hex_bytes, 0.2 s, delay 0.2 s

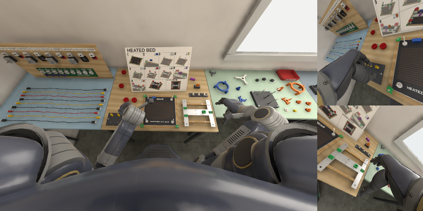R 341 533 228, 0 100 0, 0 0 100, 96, tips 15 -12 123, 21 106 124, 4 106 125, -13 107 122, -28 104 102. L -158 588 248, 0 100 0, 65 0 -76, 14, tips 15 -26 124, 15 -67 125, 6 -43 75, -10 -40 66, -21 -39 60. Base. Head 0 63. Camera 684, 0 89 45, 100 0 0

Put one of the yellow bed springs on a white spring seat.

8008008008008008000008008008008008008008008008008008008008008008007ED79286C7F97FB7B5DA2800800800800800800800800800800800800800800800800800800800800
